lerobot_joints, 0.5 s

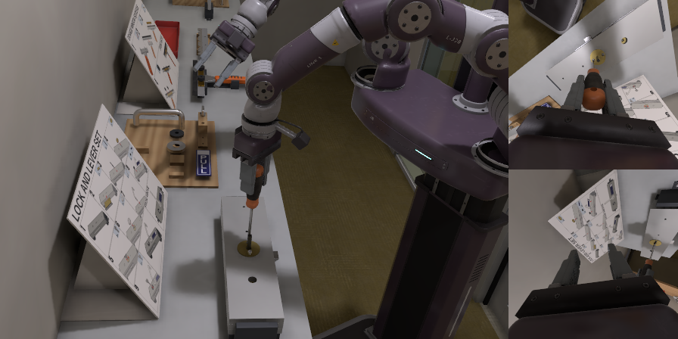R joints 47 18 14 124 94 42 166, 430 -371 339, 72 20 -66, -65 53 -55, 52. L joints -31 40 21 70 1 49 -37, 476 -63 242, -1 0 -100, 92 38 -1, 33. Torso joints 879. Base. Camera 971 681 879, -46 -69 -56, -86 50 8
{"right_j1.pos": 47.3, "right_j2.pos": 17.6, "right_j3.pos": 14.1, "right_j4.pos": 123.7, "right_j5.pos": 93.6, "right_j6.pos": 41.7, "right_j7.pos": 166.0, "right_grip.pos": 55, "left_j1.pos": -31.0, "left_j2.pos": 40.3, "left_j3.pos": 21.1, "left_j4.pos": 69.9, "left_j5.pos": 0.6, "left_j6.pos": 48.9, "left_j7.pos": -36.8, "left_grip.pos": 35, "t1.pos": 878.8, "forward.pos": 0.0, "left.pos": 0.0, "turn_left.pos": 0.0}

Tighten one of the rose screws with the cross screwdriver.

{"right_j1.pos": 47.3, "right_j2.pos": 17.6, "right_j3.pos": 14.1, "right_j4.pos": 123.8, "right_j5.pos": 93.6, "right_j6.pos": 41.7, "right_j7.pos": 165.9, "right_grip.pos": 55, "left_j1.pos": -31.2, "left_j2.pos": 38.1, "left_j3.pos": 21.1, "left_j4.pos": 71.2, "left_j5.pos": 0.2, "left_j6.pos": 49.5, "left_j7.pos": -24.7, "left_grip.pos": 25, "t1.pos": 878.9, "forward.pos": 0.0, "left.pos": 0.0, "turn_left.pos": 0.0}
